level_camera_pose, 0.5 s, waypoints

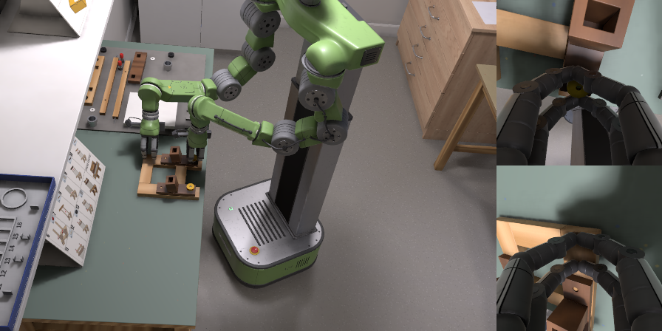R -216 1546 1353, 0 91 -41, 0 41 91, 0, tips 18 -8 145, 18 4 144, -18 5 144, -18 -8 145. L -52 1526 1344, -9 100 0, -18 -2 98, 0, tips 20 -2 142, 18 -8 147, -18 -5 146, -18 5 145. Base. Camera 1579, 7 76 65, 100 -10 0
R446887588500591459500541591000t500500500i500500500m500500500r500500500 L487881586491600500482498598000t500500500i500500500m500500500r500500500 B500500500

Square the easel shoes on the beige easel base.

R446887588500591460501540591000t500502499i500499500m500501500r500504499 L487882586491600500498500600000t498485490i500534478m500530479r500470481
